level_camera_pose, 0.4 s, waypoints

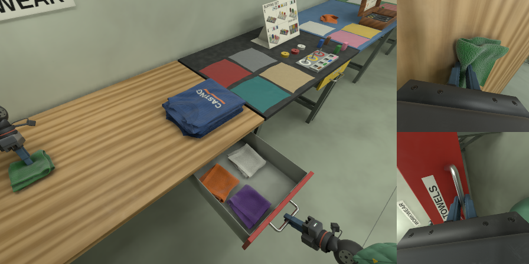R 357 807 256, -56 47 68, 30 88 -36, 12. L -693 673 440, 32 87 -38, 56 -50 -66, 15. Base. Head 0 48. Camera 1493, 0 75 66, 100 0 0
R589702314444547568530588464012 L327668360532587462556450434015 B500500500 E500500

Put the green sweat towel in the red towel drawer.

R589702314444547568530588464000 L329663357526591469559460430008
